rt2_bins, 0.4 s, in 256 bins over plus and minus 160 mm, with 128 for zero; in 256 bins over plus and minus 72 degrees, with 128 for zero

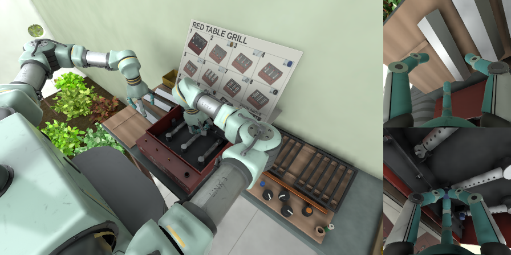R 526 59 58, 24 0 -97, -48 87 -12, 10, tips 0 -14 146, 10 5 146, -12 6 146. L 452 351 59, 0 0 -100, 100 -7 0, 80, tips 0 48 147, 42 -24 147, -42 -24 146. Base. Camera 147 -286 676, 44 47 -77, 67 -74 -7

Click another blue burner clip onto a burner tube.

0 127 128 132 128 128 128 225 128 122 130 134 131 130 121 131 129 128 128 128 128 128 128 111 128 128 128 128 128 128 128 128 128 128 128 128
